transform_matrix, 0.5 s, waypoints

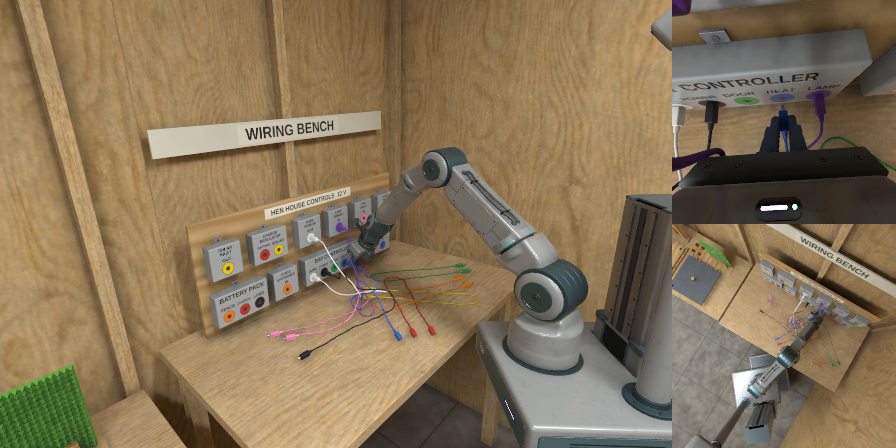R 519 -530 77, 44 -37 -82, -64 -77 0, 12. Base. Camera 445 765 658, 9 -95 -31, -100 -8 -5
matrix: 0.626 -0.643 0.441 0.519 -0.522 -0.766 -0.375 -0.530 0.579 0.005 -0.816 0.077; gripper: 0.012
base: 0.000 0.000 0.000

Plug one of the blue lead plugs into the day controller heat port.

matrix: 0.626 -0.643 0.441 0.530 -0.522 -0.766 -0.375 -0.539 0.579 0.005 -0.815 0.077; gripper: 0.000
